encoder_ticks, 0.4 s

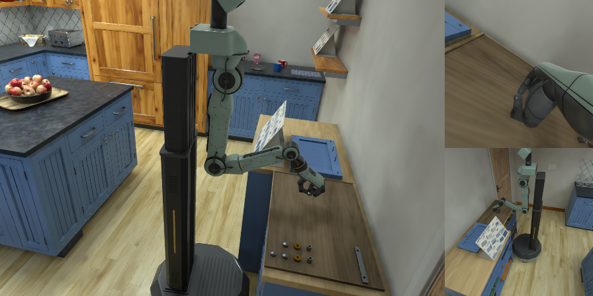R joints 1 -10 125 -3 -78 9, 501 4 56, 1 5 -100, 99 -16 0, 6, tips 23 38 128, 24 72 130, 8 54 76, -13 51 67. Torso joints 728. Base. Camera 179 -1194 912, -8 87 -48, 99 12 6
2063,1938,3466,2020,1162,2149,6,23,38,128,24,72,130,8,54,76,-13,51,67,728,0,0,2048

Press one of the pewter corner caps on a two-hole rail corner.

2058,1958,3448,2144,1152,1974,0,24,48,124,26,61,125,8,54,76,-13,51,68,728,0,0,2048
